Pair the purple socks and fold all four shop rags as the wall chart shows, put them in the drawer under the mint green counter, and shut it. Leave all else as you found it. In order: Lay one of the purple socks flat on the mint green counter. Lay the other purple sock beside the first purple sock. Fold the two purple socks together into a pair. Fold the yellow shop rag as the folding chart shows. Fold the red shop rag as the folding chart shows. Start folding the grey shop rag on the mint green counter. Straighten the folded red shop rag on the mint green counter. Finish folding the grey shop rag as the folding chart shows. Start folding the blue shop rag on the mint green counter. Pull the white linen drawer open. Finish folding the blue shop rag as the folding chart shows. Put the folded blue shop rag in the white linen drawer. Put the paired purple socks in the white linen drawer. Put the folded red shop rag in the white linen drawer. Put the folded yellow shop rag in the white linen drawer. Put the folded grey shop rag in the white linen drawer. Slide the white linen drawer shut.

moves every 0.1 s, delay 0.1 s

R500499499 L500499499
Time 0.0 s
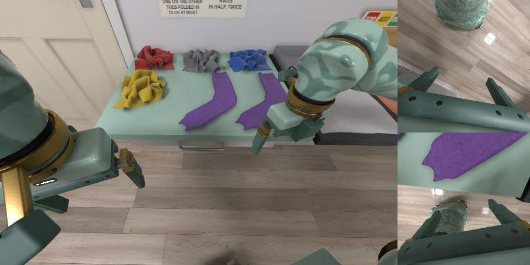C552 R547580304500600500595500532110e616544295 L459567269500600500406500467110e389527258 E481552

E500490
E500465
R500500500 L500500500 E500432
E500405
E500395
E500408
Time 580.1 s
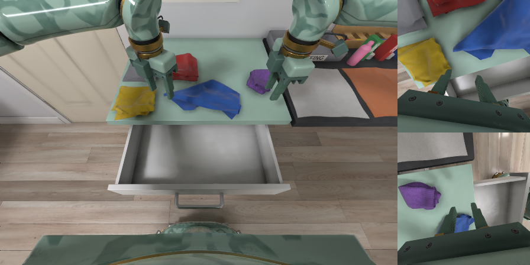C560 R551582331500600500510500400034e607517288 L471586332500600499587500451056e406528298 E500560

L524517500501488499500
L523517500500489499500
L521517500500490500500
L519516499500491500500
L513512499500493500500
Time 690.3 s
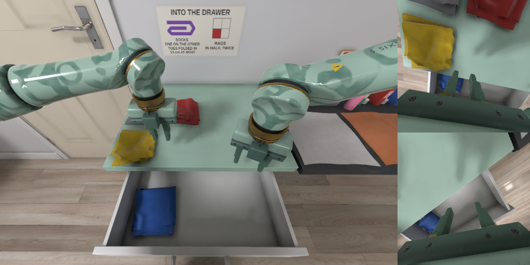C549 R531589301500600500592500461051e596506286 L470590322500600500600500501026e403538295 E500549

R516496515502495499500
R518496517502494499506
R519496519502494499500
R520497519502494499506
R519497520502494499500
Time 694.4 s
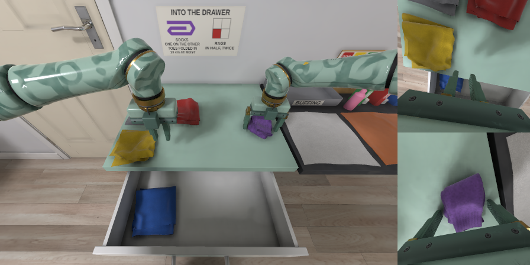C549 R556607349500600500599500486104e594525294 L470590322500600500600500501026e403538294 E500549

hold
R500499499500500500497
hold
R500499499500500500497
hold
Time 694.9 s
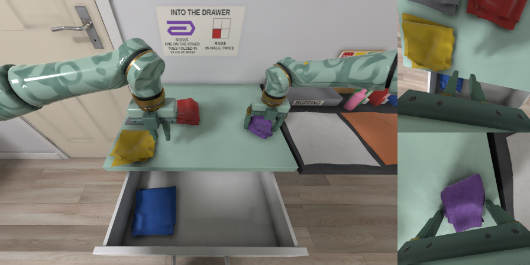C549 R556606349500600500599500486095e594525294 L470590322500600500600500501026e403538295 E500549

R500500500500500500497
hold
R500499499500500500497
hold
R500499499500500500497
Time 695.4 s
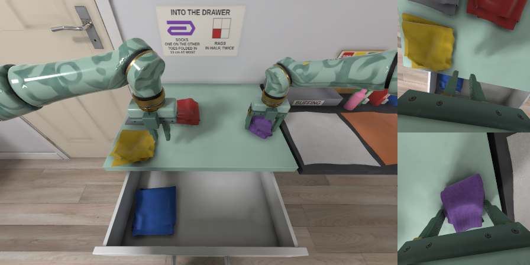C549 R556607349500600500599500486089e594525294 L470590322500600500600500501026e403538294 E500549

hold
R500499500500500500497
hold
R500499499500500500497
R500500499
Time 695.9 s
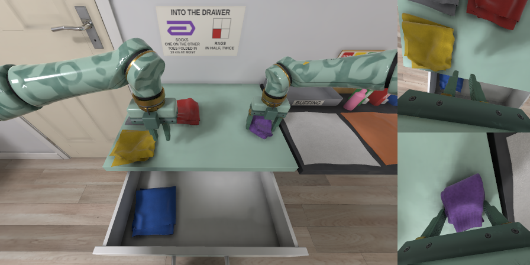C549 R556607349500600499599500486080e594525294 L470590322500600500600500501026e403538295 E500549

R500499500501500500497
hold
R500499499500500500497
hold
R500500499500500500497
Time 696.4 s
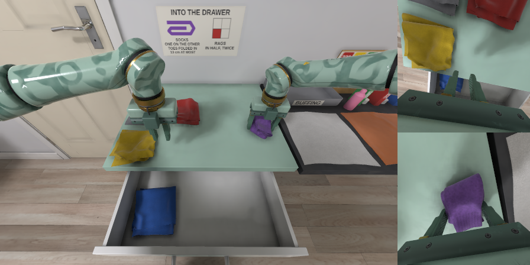C549 R556607349500600500599500486074e594525294 L470590322500600500600500501026e403538295 E500549

hold
R500499500
hold
R500499500500500500497
R500499499500500500496
hold
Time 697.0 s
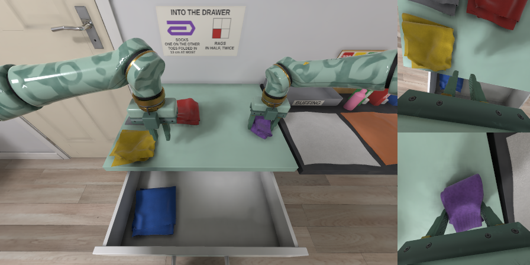C549 R556607349500600500599500486068e594525294 L470590322500600500600500501026e403538294 E500549

R500499499500500500497
hold
hold
R500500500500500500497
hold
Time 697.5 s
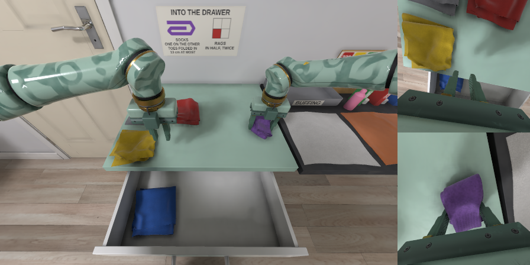C549 R556606349500600500599500486064e594525294 L470590322500600500600500501026e403538295 E500549

R500499499500500500497
R500499499
R500499499500500500497
hold
hold
